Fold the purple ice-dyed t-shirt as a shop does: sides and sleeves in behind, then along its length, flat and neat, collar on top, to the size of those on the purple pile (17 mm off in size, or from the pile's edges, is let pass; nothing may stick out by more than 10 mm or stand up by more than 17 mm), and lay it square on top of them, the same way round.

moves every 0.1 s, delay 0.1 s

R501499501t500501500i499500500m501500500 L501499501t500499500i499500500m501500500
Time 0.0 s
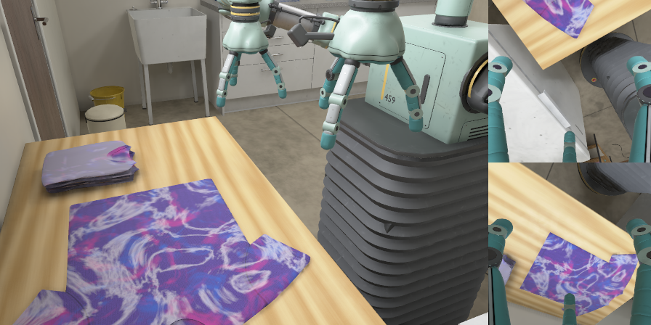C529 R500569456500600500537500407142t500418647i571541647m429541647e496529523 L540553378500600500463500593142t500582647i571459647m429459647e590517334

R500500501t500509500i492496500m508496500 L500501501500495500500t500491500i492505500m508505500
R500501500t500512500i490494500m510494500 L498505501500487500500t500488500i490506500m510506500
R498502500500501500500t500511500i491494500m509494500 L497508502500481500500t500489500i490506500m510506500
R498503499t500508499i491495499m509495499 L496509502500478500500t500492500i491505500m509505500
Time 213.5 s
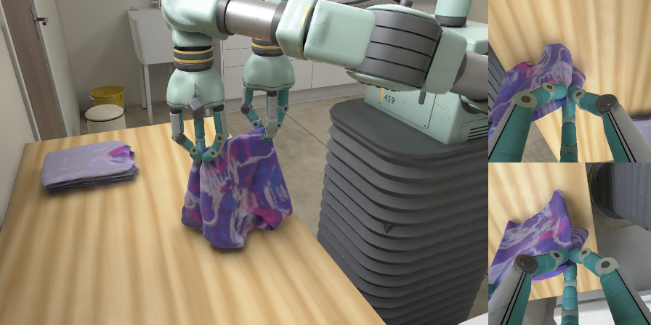C529 R510575419500600501592500461003t500491646i505504648m489507646e501523488 L481575396500600500420500440003t500505647i510493647m491493647e546526370

R501478501 L501478501
R501480501 L501480500
R501481501 L502482501
R501486502500499500500 L503486501500499500500
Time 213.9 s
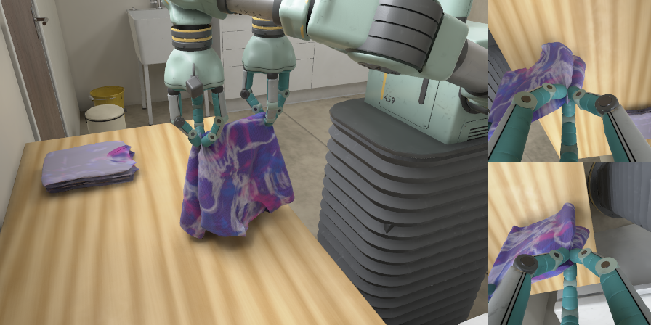C529 R510568419500600501592500461003t500491646i505504648m489507646e503518488 L481568396500600500420500440003t500505647i510493647m491493647e547521373

R501490502500498500500 L503490500500498500500
R501493505500496500500 L505493500500496500500
R502494507500494500500 L507494500500494500500
R502494509500491500500 L510494500500491500500
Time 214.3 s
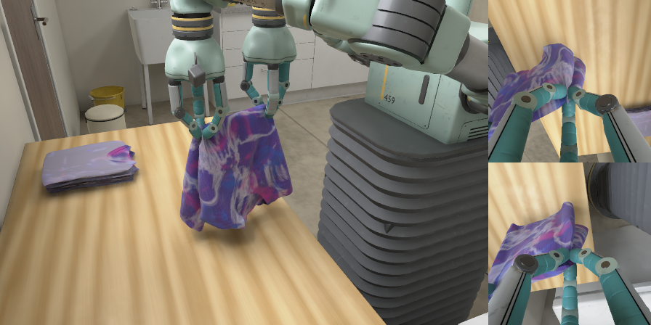C529 R510564420500600501593500464003t500491646i505504648m489507646e504515488 L481565397500600500422500438003t500505647i510493647m491493647e547519374

R502494511500489500500 L511493500500489500500
R502494512500487500500 L513494501500487500500
R502494514500486500500 L515494501500486500500
R501494515500485500500 L517494501500484500500
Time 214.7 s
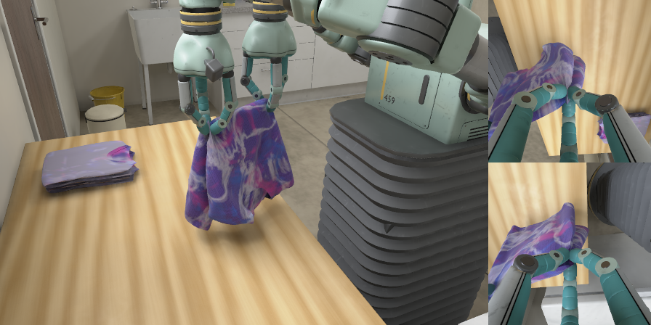C529 R511563423500600501597500477003t500491646i505504648m489507646e504514492 L485563396500600500431500428003t500505647i510493647m491493647e549518371

R501494516500483500500 L519494502500483500500
R501494516500482500500 L520494503500482500500
R500494516500481500500 L522494504500481499500
R500494516500480500500 L523495504500480499500e506504487
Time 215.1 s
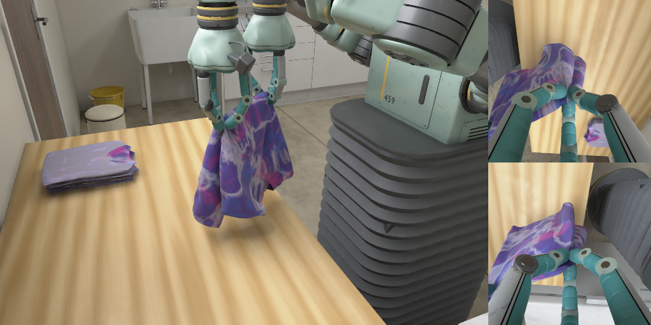C529 R511561429500600500600500497003t500491646i505504648m489507646e504512497 L491561397500600500448500415003t500505647i510493647m491493647e552517366

R499495516500480500500 L523495505500480500500
R499495515500479500500 L524496505500479500500
R499495514500479500500 L524495506500479500500
R499495513500479500500 L525495507500479499500
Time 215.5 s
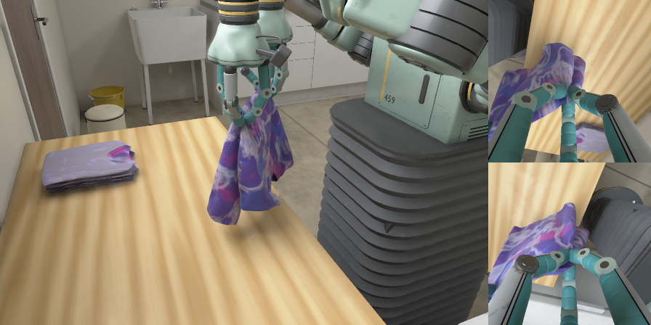C529 R510560434500600500598500522001t500493646i504503647m488506646e504511502 L499560398500600500470500404003t500504647i510493647m491493647e556518361

R498495513500479500500 L525495508500479500500
R498496512500480500500 L524496509500479500500
R498496511500480500500 L524496509500480500500
R498496510500481500500 L522496509500481499500
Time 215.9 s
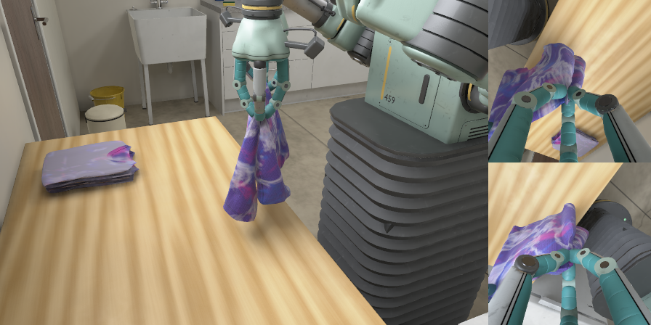C529 R509558438500600500589500546001t500493646i504503647m488506646e504509507 L507559401500600500496500400003t500505647i510493647m491493647e558518357

R498496509500482500500 L522496509500482499500
R499496507500483500500 L520497510500483500500
R499497506500484500500 L519497510500484500500
R500497505500486500500 L517497509500486500500
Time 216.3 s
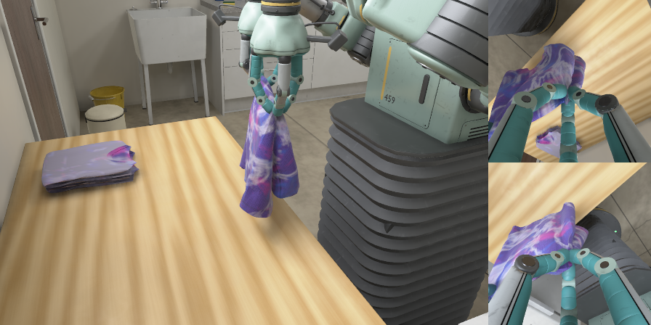C529 R508557441500600500577500564001t500493646i504503647m488505646e505508510 L514558404500600500517500402003t500505647i510493647m492492647e560519355

R500498505500488500500 L515497508500487499500
R500498504500490500500 L513498507500490500500
R500498503500491500500 L511498506500491500500
R500498502499494501500 L508498505500494500500
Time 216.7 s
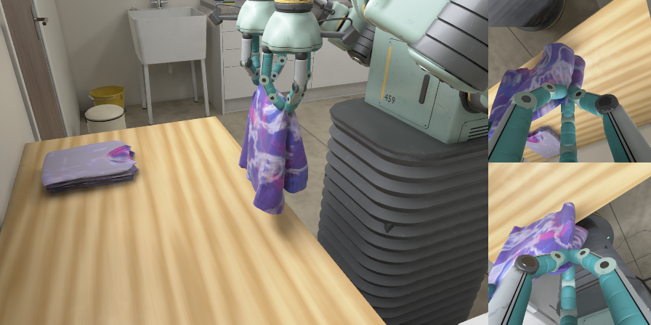C529 R507557442500600500566500575001t500493646i504503647m488505646e505508512 L519557407500600500532500405003t500504647i510494647m492492647e560520355

R500498501499496501500 L505498503500496500500
L503499502500498500500
R501499501500499500500
hold
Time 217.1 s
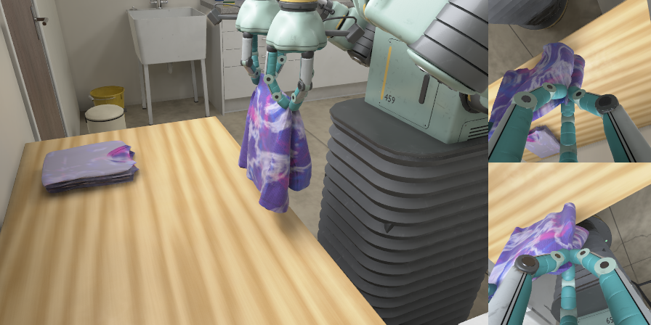C529 R507557443499600500562501578001t500493646i504503647m488505646e505508512 L521557408500600500537500407002t500505647i510494647m492492647e559520354

hold
hold
hold
R501498500 L502499500
hold
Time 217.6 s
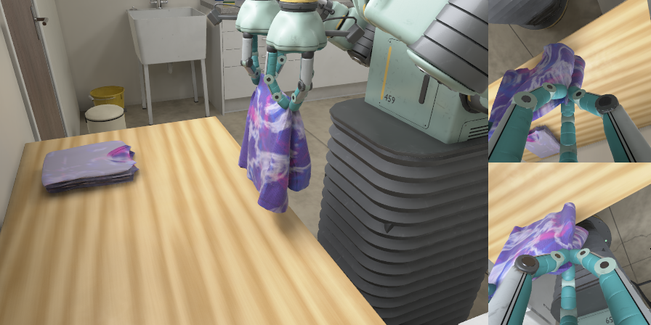C529 R507557443500600500562500578001t500493646i504503647m488505646e505508512 L521557408500600500537500407002t500504647i510494647m492492647e559520354

hold
hold
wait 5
B500499500
B500493500
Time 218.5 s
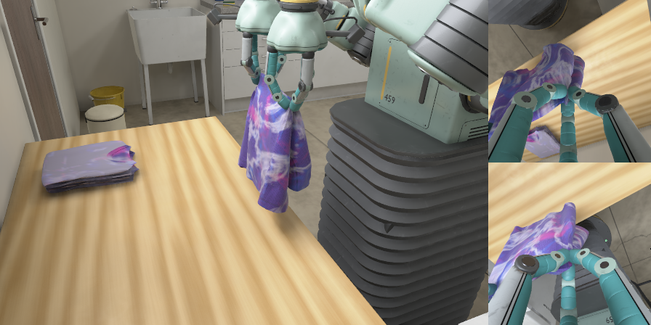C529 R507557443500600500562500578001t500493646i504503647m488505646e505508512 L521557408500600500537500407002t500504647i510494647m492492647e560520354

B499483500
B498471500
B498460500
B498450500
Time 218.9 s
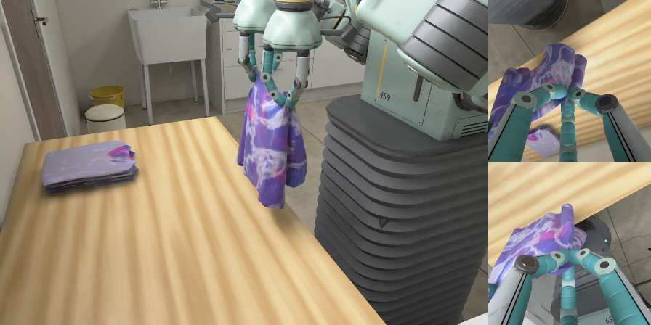C529 R505557449499600500562500578001t500493646i504503647m488505646e503508518 L519557414500600500537500407002t500504647i510494647m492492647e558520360

R500499504 B498442500
B497436500
B497432500
B496430501
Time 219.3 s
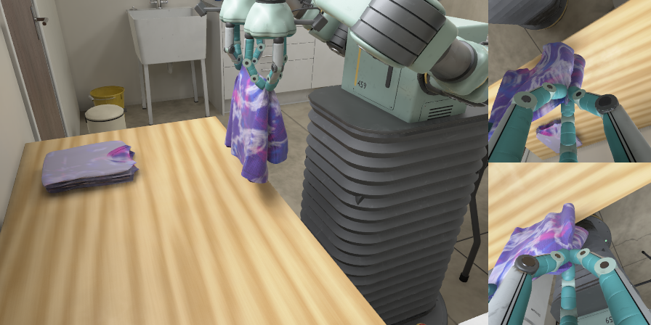C529 R497557473500600500562500578001t500493646i504503647m488505646e496508540 L510557438500600500537500407002t500504647i510494647m492492647e550520381

B497431501
B497433500
B497438499
B497445500
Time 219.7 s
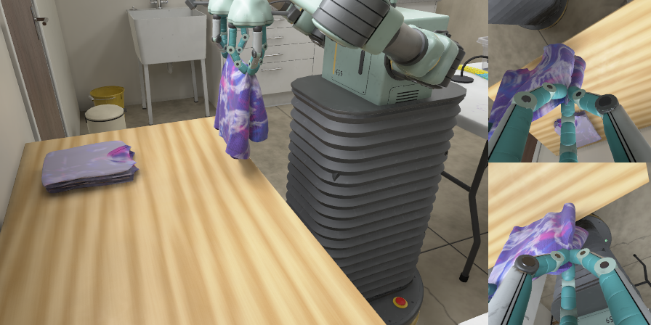C529 R488557500500600500562501578001t500493646i504503647m488505646e486508566 L501557465500600500537500407002t500504647i510494647m492492647e541520408

B498454500
B499463500
B499475500
B499487500
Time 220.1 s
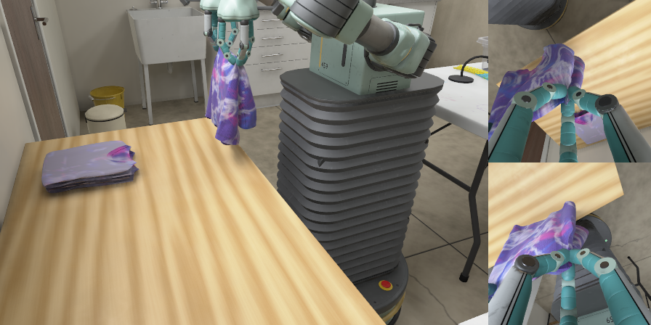C529 R482557517500600499562501578001t500493646i504503647m488505646e480508584 L495557482500600500537499407002t500504647i510494647m492492647e535520426

hold
hold
hold
hold
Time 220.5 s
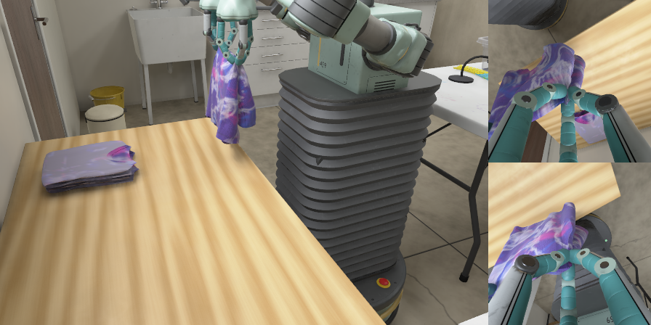C529 R482557517500600500562500578001t500493646i504503647m488505646e479508587 L495557483500600500537500407002t500504647i510494647m492492647e534520429

hold
hold
hold
hold
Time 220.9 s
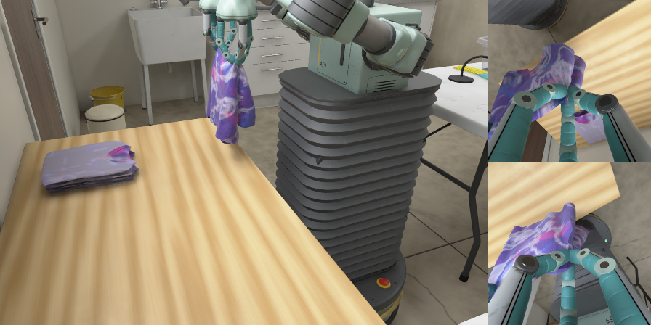C529 R481557518500600500562500578001t500493646i504503647m488505646e479508588 L495557484500600500537500407002t500504647i510494647m492492647e534520430

hold
hold
hold
hold
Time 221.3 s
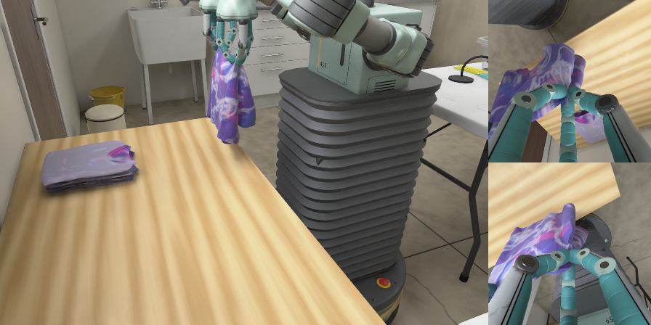C529 R481557518500600500562500578001t500493646i504503647m488505646e479508588 L495557483500600500537500407002t500504647i510494647m492492647e534520430

hold
hold
hold
hold
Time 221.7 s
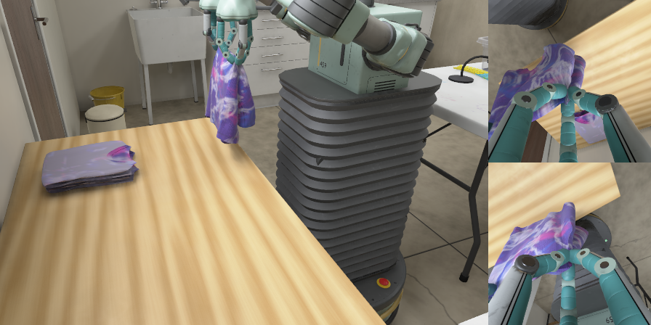C529 R481557518500600500562500578001t500493646i504503647m488505646e479508588 L495557483500600500537500407002t500504647i510494647m492492647e534520430

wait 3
R505499502 L505498502
R509499503 L509498504
R515500505 L515499506
R519501507 L519501507
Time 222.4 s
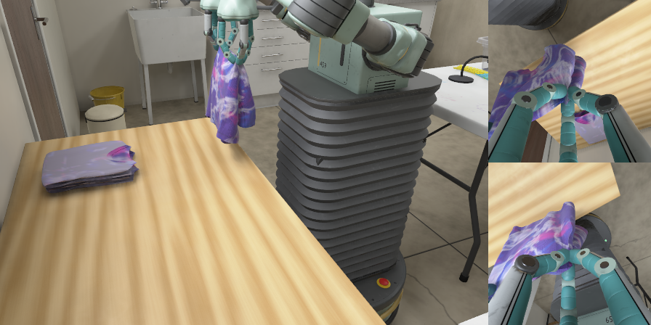C529 R482557518500600500562500578001t500493646i504503647m488505646e479508588 L496557484500600500537500407002t500504647i510494647m492492647e534520429

R523503509 L523503509
R526505510 L526505510
R527508511 L527508511
R527511510 L527511510
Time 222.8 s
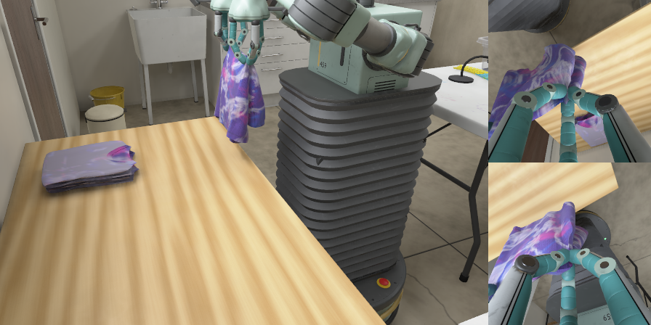C529 R489558521499600500562501578001t500493646i504503647m488505646e479508590 L503558487500600500537500407002t500504647i510494647m492492647e534522428

R526515510 L526515510
R525518509 L524518509
R521522508 L521522508
R518525507 L518525507
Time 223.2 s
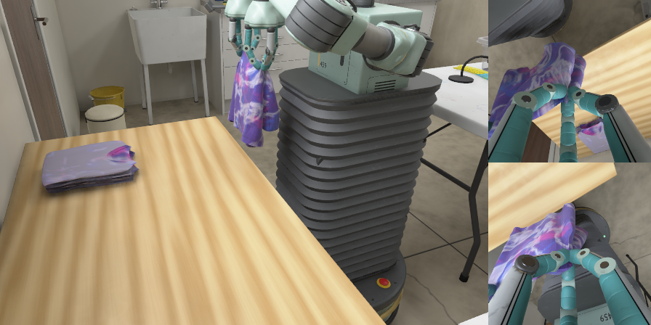C529 R498563524499600500562501578001t500493646i504503647m488505646e477511591 L512563490500600500537500407002t500504647i510494647m492492647e533527428

R513529505 L514529506
R510532504 L510532504
R506535502 L506535503
R504537502 L504537501
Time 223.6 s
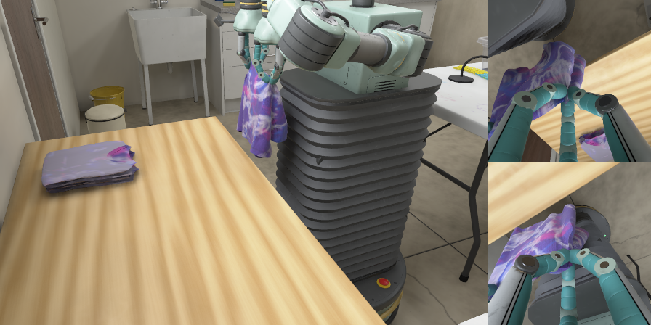C529 R503573526499600500562501578001t500493646i504503647m488505646e474517590 L517573492500600500537500407002t500504647i510494647m492492647e530535427

R502538501 L502538500
R501538500 L501538500
R499538500 L499538500
R498537499 L498537499
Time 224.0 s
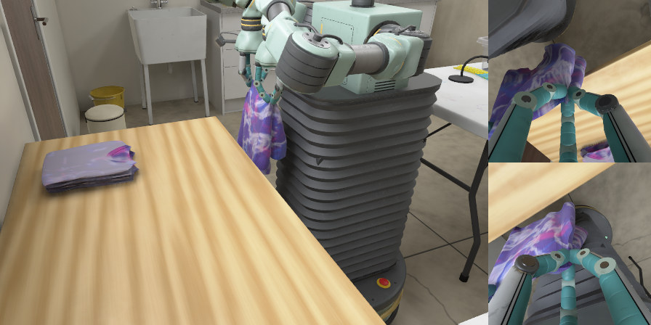C529 R504587527500600500562500578001t500493646i504503647m488505646e471526588 L518587492500600500537500407003t500504647i510494647m492492647e529546426

R496536499 L496536498
R495535498500500500500 L495534498
R493533497 L494533497
R492531497 L492531497
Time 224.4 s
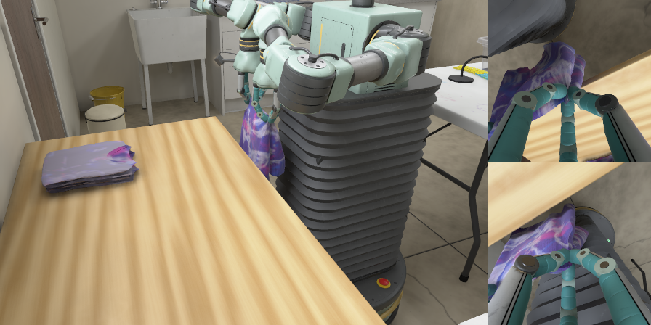C529 R503600526500600500562500578001t500493646i504503647m488505646e468535587 L516600492500600500537500407003t500504647i510494647m492492647e529555425

R490528496 L490528496
R488525495 L488526495
R485522494 L486522494
R484519494 L484519494
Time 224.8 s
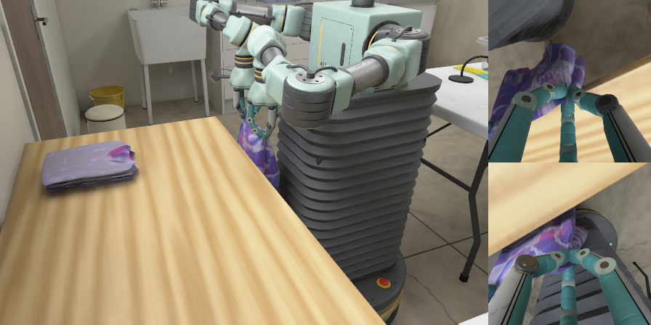C529 R499611525500600500562500578001t500493646i504503647m488505646e467542586 L513611490500600500537500407003t500504647i510494647m492492647e531562424

R483515494 L483515494
R483512494 L483512493
R483508494 L483508493
R483505493 L483505493
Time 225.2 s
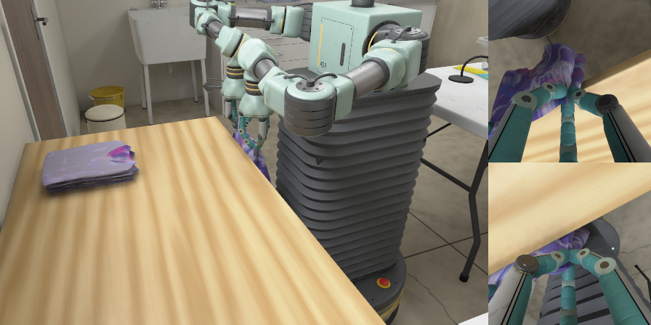C529 R493618522500600500562500578001t500493646i504503647m488505646e467546586 L507618488501600500537500407003t500504647i511494647m492492647e532565423

R483503493 L483503494
R484502494 L484502494
R490501496 L489501496500500501500
R495500498
